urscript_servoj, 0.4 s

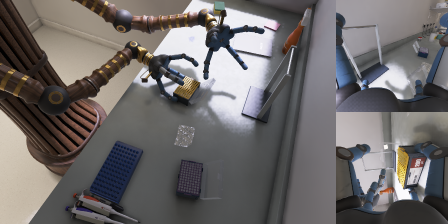R joints -7 52 -82 77 -29 -87 -43, 805 212 83, 98 -11 -18, -4 72 -69, 158, tips 0 -88 179, 90 0 178, -2 90 179, -88 0 179. L joints 28 43 -13 62 -88 64 -119, 969 311 206, 68 -73 -1, -51 -49 71, 195, tips 0 137 159, 137 0 162, 0 -137 162, -138 0 162. Torso joints 369. Camera 1002 -413 823, -22 50 -84, 91 42 1
servoj([-0.1157, 0.9053, -1.4241, 1.3354, -0.5059, -1.5230, -0.7527]) # right
rq_move(48) # right
set_thumb([0.000, -0.088, 0.179]) # right
set_index([0.090, 0.000, 0.178]) # right
set_middle([-0.002, 0.090, 0.179]) # right
set_ring([-0.088, 0.000, 0.179]) # right
servoj([0.4938, 0.7578, -0.2260, 1.0822, -1.5430, 1.1244, -2.0739]) # left
rq_move(0) # left
set_thumb([0.000, 0.137, 0.159]) # left
set_index([0.137, 0.000, 0.162]) # left
set_middle([0.000, -0.137, 0.162]) # left
set_ring([-0.138, 0.000, 0.162]) # left
set_torso([0.369])

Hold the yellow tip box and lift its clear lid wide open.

servoj([-0.1180, 0.9044, -1.4209, 1.3350, -0.4957, -1.5251, -0.7583]) # right
rq_move(65) # right
set_thumb([0.000, -0.091, 0.179]) # right
set_index([0.069, 0.033, 0.176]) # right
set_middle([0.032, 0.068, 0.176]) # right
set_ring([-0.091, 0.000, 0.179]) # right
servoj([0.5067, 0.7559, -0.2271, 1.0935, -1.5433, 1.1353, -2.0650]) # left
set_index([0.138, 0.000, 0.161]) # left
set_middle([0.000, -0.138, 0.161]) # left
